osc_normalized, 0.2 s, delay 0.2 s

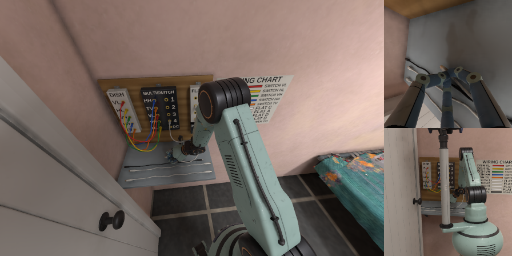R 515 110 867, 45 53 -72, -48 -54 -69, 0, tips 0 -3 143, 9 2 146, -9 2 146. Base. Head -25 43. Camera 47 175 1544, 66 -31 -69, -42 -91 0

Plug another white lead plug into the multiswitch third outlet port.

[-0.265, 0.103, 0.048, 0.045, 0.091, -0.089, 0.45, 0.000, 0.000, 0.000, 0.000, 0.000, 0.000, 0.000, 0.000, 0.000, 0.000, 0.000, 0.000, 0.000, 0.000]
